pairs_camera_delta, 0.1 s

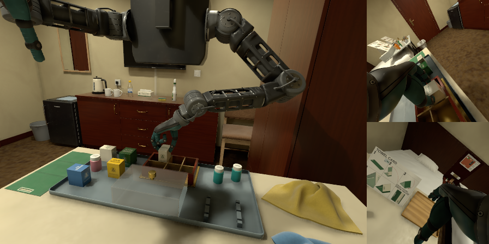R -277 -106 275, -4 95 30, -20 28 -94, 96, tips 15 -12 123, 21 106 124, 4 106 125, -13 107 122. L -72 102 706, -8 95 30, 97 14 -20, 29, tips 15 -25 124, 24 -69 125, 6 -69 125, -11 -43 56. Camera 1204, 4 -95 -30

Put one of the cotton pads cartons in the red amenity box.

R: position x=+0 y=+0 z=+0 | L: position x=+1 y=+6 z=+2 grip=-15 thumb thumb_x=+1 thumb_y=-16 thumb_z=-4 index index_x=-1 index_y=+8 index_z=-2 middle middle_x=+0 middle_y=+9 middle_z=-3 ring ring_x=+0 ring_y=+0 ring_z=+0
